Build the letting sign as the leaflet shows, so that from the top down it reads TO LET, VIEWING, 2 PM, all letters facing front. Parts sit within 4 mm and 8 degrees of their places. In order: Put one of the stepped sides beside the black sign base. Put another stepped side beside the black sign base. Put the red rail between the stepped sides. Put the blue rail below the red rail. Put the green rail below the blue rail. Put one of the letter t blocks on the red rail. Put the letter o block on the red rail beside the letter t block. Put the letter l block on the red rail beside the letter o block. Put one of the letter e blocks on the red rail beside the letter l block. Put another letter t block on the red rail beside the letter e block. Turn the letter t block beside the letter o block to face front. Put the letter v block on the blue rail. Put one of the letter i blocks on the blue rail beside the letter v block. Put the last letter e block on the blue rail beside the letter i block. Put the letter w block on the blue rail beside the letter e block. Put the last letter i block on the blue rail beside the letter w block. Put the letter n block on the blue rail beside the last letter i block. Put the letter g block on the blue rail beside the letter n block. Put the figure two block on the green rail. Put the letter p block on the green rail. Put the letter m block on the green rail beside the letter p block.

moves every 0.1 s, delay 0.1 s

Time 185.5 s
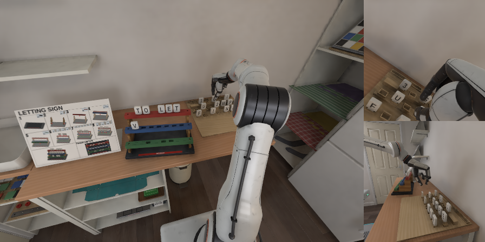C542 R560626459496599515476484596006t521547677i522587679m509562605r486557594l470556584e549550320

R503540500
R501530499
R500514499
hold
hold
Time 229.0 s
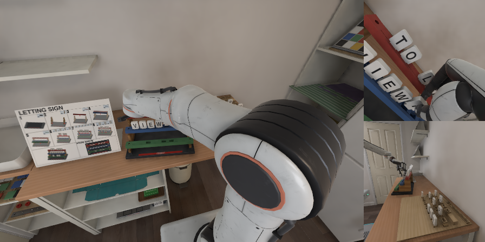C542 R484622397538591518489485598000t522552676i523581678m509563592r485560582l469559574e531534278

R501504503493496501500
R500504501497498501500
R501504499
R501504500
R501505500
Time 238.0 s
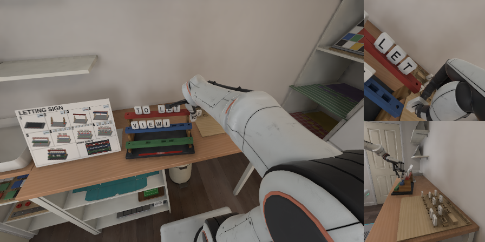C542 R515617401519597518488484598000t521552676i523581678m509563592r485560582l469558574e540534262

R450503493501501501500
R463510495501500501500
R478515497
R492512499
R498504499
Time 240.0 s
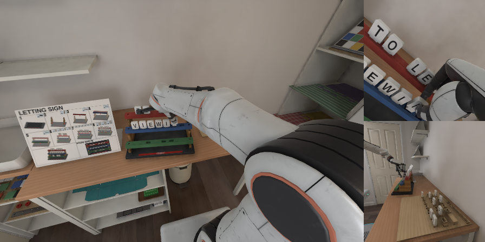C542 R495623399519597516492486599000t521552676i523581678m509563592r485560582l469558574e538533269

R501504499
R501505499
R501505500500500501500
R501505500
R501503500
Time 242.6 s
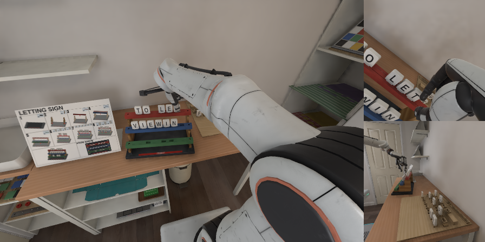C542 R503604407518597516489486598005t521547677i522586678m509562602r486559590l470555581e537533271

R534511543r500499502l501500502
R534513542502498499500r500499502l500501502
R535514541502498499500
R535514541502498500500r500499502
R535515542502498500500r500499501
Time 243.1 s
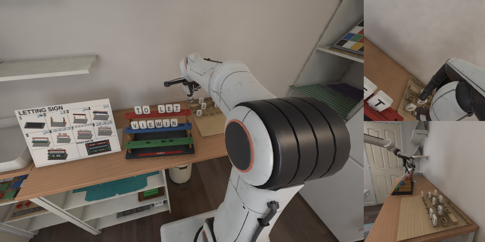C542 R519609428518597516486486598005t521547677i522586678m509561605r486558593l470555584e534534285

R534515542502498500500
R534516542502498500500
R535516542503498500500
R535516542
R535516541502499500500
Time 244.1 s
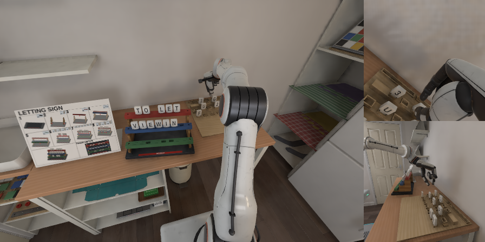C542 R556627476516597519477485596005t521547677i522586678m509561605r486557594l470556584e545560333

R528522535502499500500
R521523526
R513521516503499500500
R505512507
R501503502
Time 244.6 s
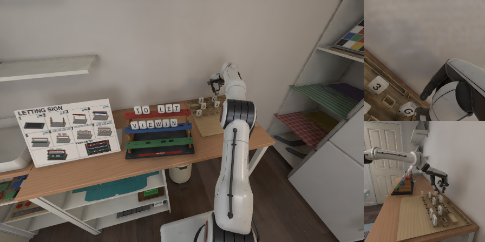C542 R567639491516597521475484595006t521547677i522586678m509561605r486557594l470556585e551576345

hold
hold
hold
R499499499500500500500
R499505498t500505500i500495500
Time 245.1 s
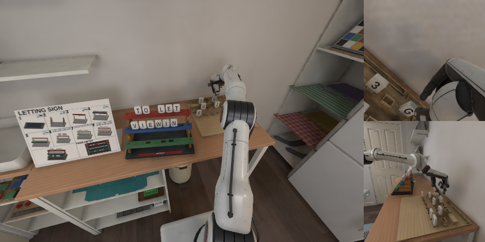C542 R567639491516596522475483595006t521547677i522586678m509561605r486557594l470556584e551576345

R499517498500501500500
R500521498t500505500i500494500
R500515498t501505500i501494500
R500507498t501502499i501497499
Rt501506498i501494497m500501497r500500497l501500498
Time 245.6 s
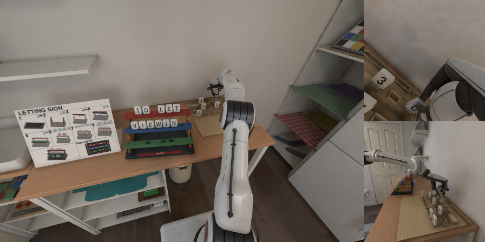C542 R567646491516596522476483595000t521551677i523581679m509561605r486557594l470556584e551577345

Ri501494497m500499495r500500496l501501496
Rt501507498i501493498m500500495r500500496
Rm500500495r500500496l501501496
Rm500500495r500500496l501501497
Rm500500496r500501496l500501497
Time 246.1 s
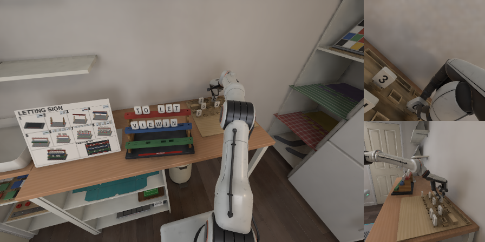C542 R567647491516596522476483595000t521551676i523580678m509562599r486557588l470557579e551577346

Rm500500496r500501496l500501497
R500494499
R500484499m500501497r500501497l500501497
R499469497
R496456494501501498500
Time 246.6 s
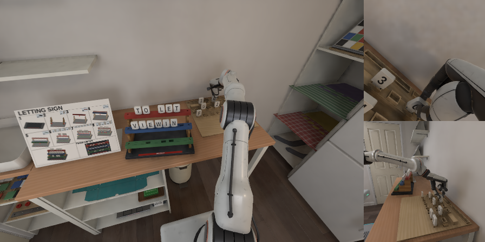C542 R567644491516596521476483595000t521551676i523580678m509562594r486558584l469558576e551576345

R491451488501502497500m500501498r499502498
R484453479500502498500
R478461469500502498500
R473472461500502498500
R470482456499502498500
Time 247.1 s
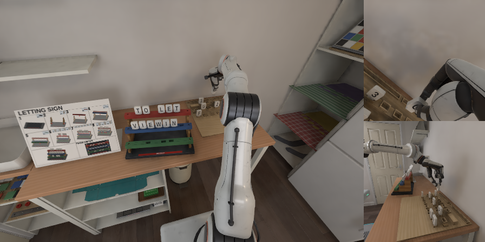C542 R560620480520595523478481596000t521551676i523580678m509564591r485560581l469559574e544556330

R468487454499502498500
R468489454499502498500
R468488454
R467486453498502500500
R468485454498502500500
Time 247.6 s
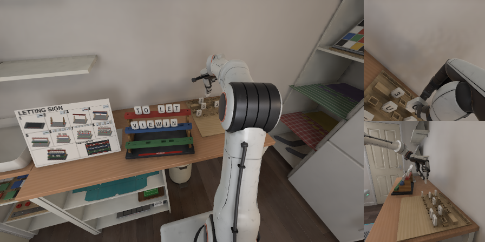C542 R544613456523594523481481596000t521551676i523580678m509564591r485560581l469559574e537540305

R469485455498502500500
R469485455498502500500
R469486453498502501500
R469489453
R468493453498501501500
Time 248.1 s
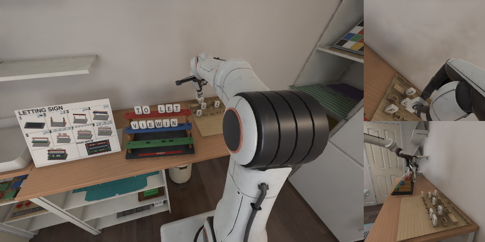C542 R527605432524595523485481597000t521551676i523580678m509564591r485560581l469559574e535534282

R468497452498502502500
R469502453
R469508454497501502500
R472518458497501503500
R477531466498501503500
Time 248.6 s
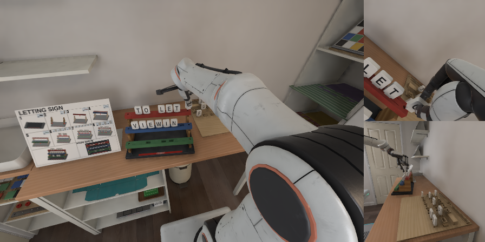C542 R511606408522595521488481597000t521551676i523580678m509564591r485560581l469559574e539534264

R485536477498501503500
R492534488
R498523496
hold
R500502499
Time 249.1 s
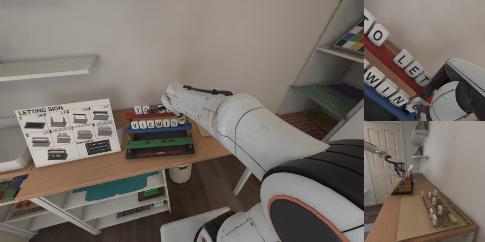C542 R505621400519596520490482598000t521551676i523580678m509564591r485560581l469559574e540534264

hold
hold
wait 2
R501499499
hold
hold
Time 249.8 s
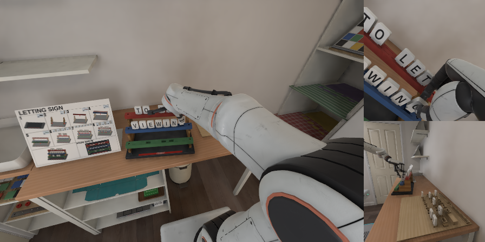C542 R505621399519596520490482598000t521551676i523580678m509564591r485560581l469559574e540534264

hold
R500500501498501500500
R500502503496502500500
R500504504496502500500
R501505502
R501505500499500500500
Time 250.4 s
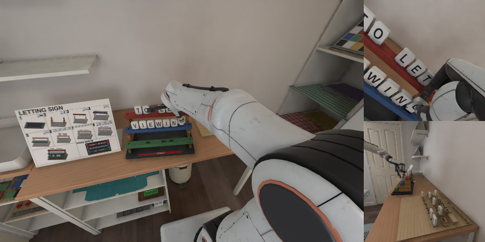C542 R505623400519597514492487599000t521551676i523580678m509564591r485560581l469559574e538533267

R501504499
R500505500
R500505500
R501505499
R501504499
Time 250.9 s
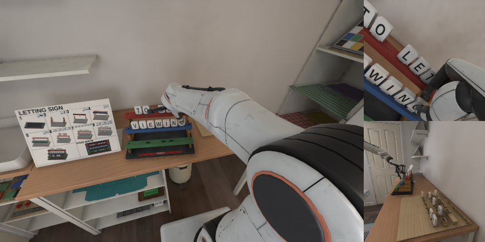C542 R505626400519597514492487599000t521551676i523580678m509564591r485560581l469559574e538533268

hold
hold
R501500499t500504499i500496499
Rt500501500i500499500
Rt500499500i500501500
R500500500t500498500i500501500
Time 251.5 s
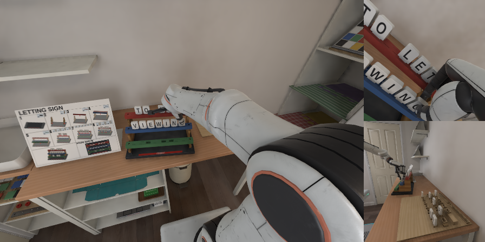C542 R505626400519597514492487599000t521551677i523581679m510564591r485560581l469559574e538533268

Rt500498500i500502500
R501497500t501497500i500503500
R501489499t501497500i500504500
R502478499500500501500t500498500i499504500m500498504r500499502l501498503
R506468503m500499507l500498505
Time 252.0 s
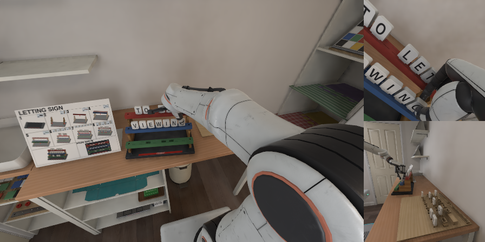C542 R505625400519597514492487599005t522547677i523584678m510564591r485560581l469559574e538533268

R512463510500499501500m499501506r500498509l500499505
R522476521499498502500m499501506l500500505
R531491533499498503500m499501505r500500505
R535505539499498503500m500500503r500500503l501500502
R535511539500498502500m500500503r500500503l501500502
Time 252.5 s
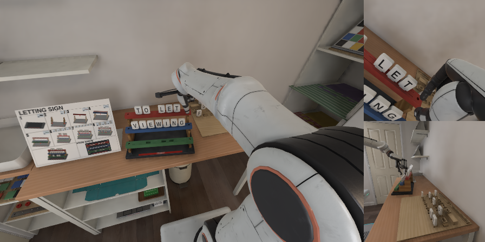C542 R515612411515598513490489599007t521546677i522587679m509563601r486558590l469557581e536533273

R534514539500498502500
R533514538501498503500m500500502r500499502l500499502
R533514538501498503500m500499502
R533513538502498503500l501499501
R532513539502497503500m500499502
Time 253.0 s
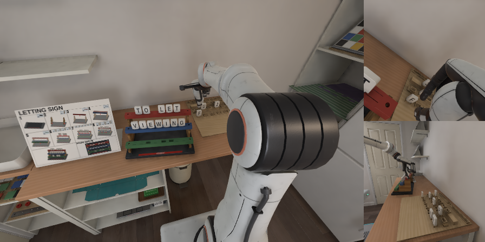C542 R530619430510599511486490599007t521546677i522587679m509563604r486557594l469556584e536535290

R532514540502497503500
R532515539502498503500
R533515538502498503500
R534514537503497503500
R534514537503497503500
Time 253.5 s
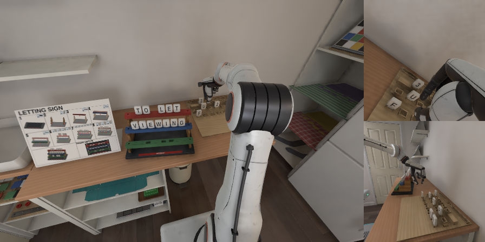C542 R549627454503599512480489597006t521546677i522587679m509562606r486557594l470556584e544546317

R534515535503498503500
R535516535503498503500
R533518532503498503500
R530519529503499503500
R521520520
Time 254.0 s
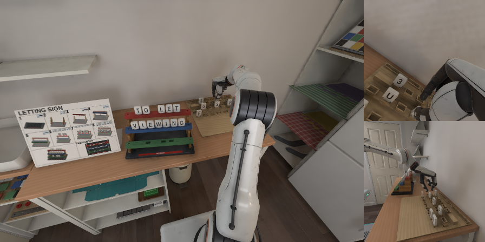C542 R566636472497599515476485596006t521546677i522587679m509562606r486557594l470556584e555564335

R513518512502500501500
R505511505
hold
hold
R499499499501500500500
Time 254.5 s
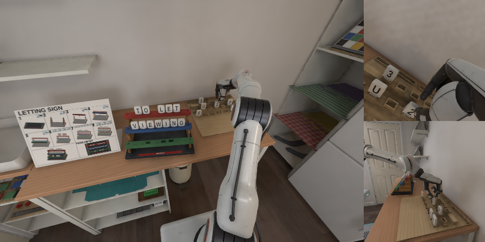C542 R572642478495599516476483596006t521546677i522587679m509562606r486557594l470556584e557569339

hold
R499499499
hold
hold
R499498498
R498498498
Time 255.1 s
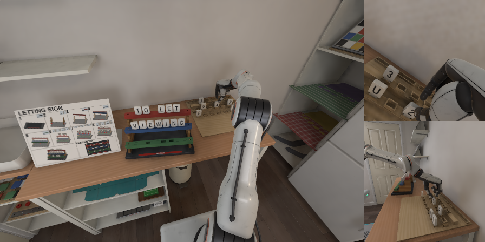C542 R571642478495598517476482595006t521546677i522587679m509562606r486557594l470556584e557569339

hold
hold
hold
R500510499t500505500i500493500
R500520499500499499500
R500521499t500505500i501493500
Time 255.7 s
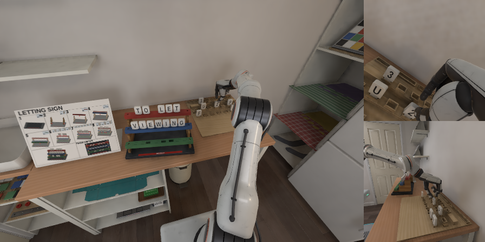C542 R571645478495598517475483595003t521549677i522583679m509562606r486557594l470556584e557570339

R500511499t500505500i501495500
R500504498t500503499i501494498m500500499r500500499
Rt500506498i501491497m500500495r500500496l500501497
Rt501506498i501492497l501500496
Rt501509498i501492498m500500495r500500496l501501496
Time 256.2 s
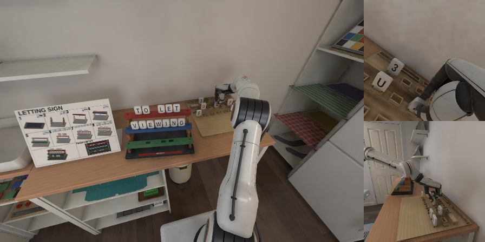C542 R571650477496598517475483595000t521550677i523579679m509562603r486557592l470556582e558571340

Rm500500495r500500496l501501497
R499497499r500500496l501501497
R499489499m500500496r500501496l500501497
R498478498500501499500m500500496r500501496l500501497
R494467491499501498500
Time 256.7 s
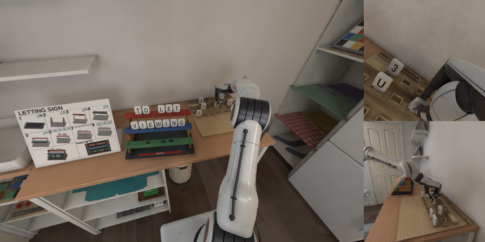C542 R571649477496598517475483595000t521551677i523579679m509562597r486557586l470557577e557570339

R488461483498501497500m500501496r500501497l500501498
R482459473497501496500
R478463466497502495500
R475468461497502495500t502508497r499502499
R473472459496501496500
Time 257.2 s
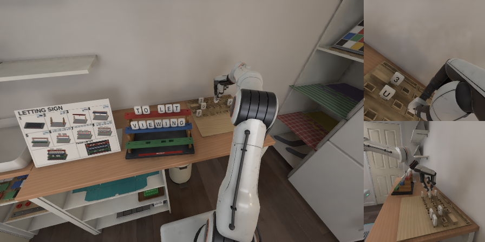C542 R563628465503599514477487596000t521551677i523579679m509563592r486558582l469559575e549552323

R473475459496501496500
R473477458496501496500
R470478456496502497500
R470479456496502497500
R470482458
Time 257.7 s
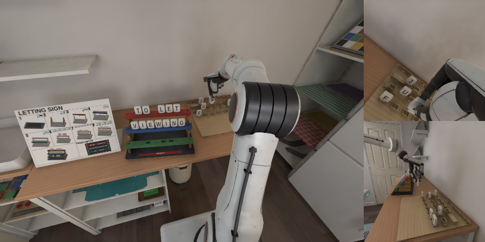C542 R549616442510599510480492598000t521550677i523579679m509563591r485560582l469559574e540539301

R468483459497501498500
R466485458497501498500
R465487459497501499500
R464489459498502500500
R463491460
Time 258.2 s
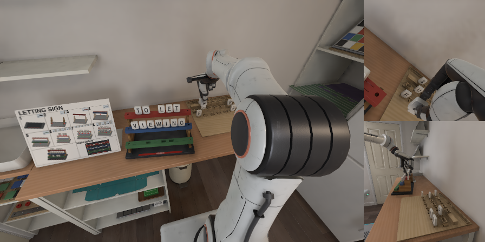C542 R532608421513599507482495598000t521550677i523579679m509563591r485560582l469559574e536534279

R460494462
R459497463498501501500
R458500465499501501500
R456502467500501502500
R455504470500501503500
